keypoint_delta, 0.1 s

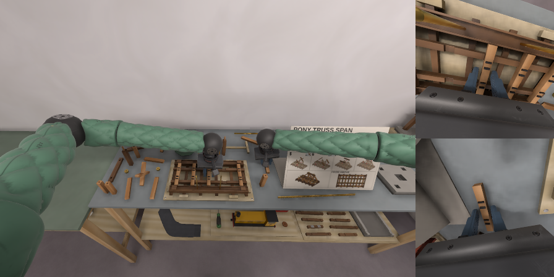R 310 692 544, 25 96 13, -97 25 7, 28. L 5 667 454, -5 100 0, -100 -5 1, 28. Base. Head 1 43. Camera 1594, 0 69 73, 100 0 0

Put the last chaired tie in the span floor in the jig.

R500500500473507503527493499 L500500500 B500500500 E499500
